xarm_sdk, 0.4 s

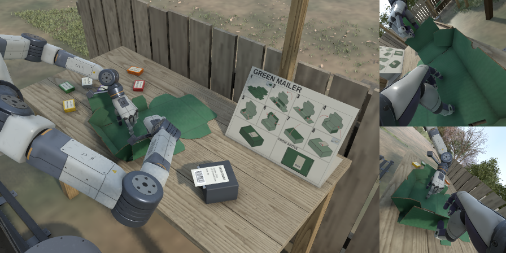R 490 -109 110, 10 32 -94, 28 90 34, 19, tips 17 23 107, 17 71 108, 6 43 74, -10 40 66, -21 39 60. L 491 95 16, 1 -1 -100, -5 100 -1, 53, tips 16 1 124, 16 -90 126, 6 -44 72, -10 -41 64, -21 -39 59. Base. Camera 28 -958 956, 46 61 -64, 80 -61 -1
right.set_servo_cartesian([490.4, -109.5, 110.0, 160.2, 0.1, 162.9])
right.set_gripper_position(172)
right.move_thumb(16.8, 22.6, 106.5)
right.move_index(17.0, 70.5, 107.9)
right.move_middle(6.3, 43.4, 74.4)
right.move_ring(-9.9, 40.2, 66.2)
right.move_little(-21.3, 39.0, 60.0)
left.set_servo_cartesian([490.5, 94.7, 16.5, -179.2, 0.6, -177.3])
left.set_gripper_position(470)
left.move_thumb(15.8, 1.2, 124.1)
left.move_index(15.7, -90.2, 125.9)
left.move_middle(6.0, -43.6, 72.2)
left.move_ring(-9.9, -40.9, 64.3)
left.move_little(-21.3, -39.0, 58.6)
base.move(0.0, 0.0, 0.0)

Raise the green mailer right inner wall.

right.set_servo_cartesian([496.1, -42.7, 126.4, 160.2, -0.3, 162.9])
right.set_gripper_position(163)
right.move_thumb(17.0, 23.0, 106.2)
right.move_index(17.2, 69.9, 107.4)
right.move_middle(6.3, 43.3, 74.4)
right.move_ring(-10.0, 40.2, 66.2)
right.move_little(-21.0, 39.0, 59.7)
left.set_servo_cartesian([489.1, 99.5, -7.7, -180.1, 0.2, -177.3])
left.set_gripper_position(462)
left.move_thumb(14.8, -0.7, 124.5)
left.move_index(14.8, -93.1, 125.8)
left.move_middle(6.0, -43.6, 72.3)
left.move_ring(-10.0, -41.0, 64.3)
left.move_little(-21.0, -39.0, 58.8)
